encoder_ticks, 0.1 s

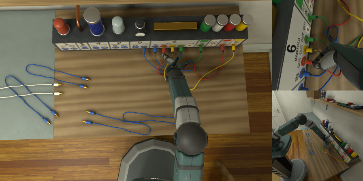R joints -11 55 90 4 124, 727 150 48, 60 62 -50, 6 -66 -75, 0, tips 14 36 125, 16 52 126, 6 45 63. Torso joints 710. Base. Camera 366 235 1276, 13 2 -99, 19 -98 1
1923,2672,3069,2093,3457,0,14,36,125,16,52,126,6,45,63,710,0,0,2048

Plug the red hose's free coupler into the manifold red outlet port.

1921,2683,3045,2104,3459,0,16,55,119,20,36,119,6,45,63,710,0,0,2048
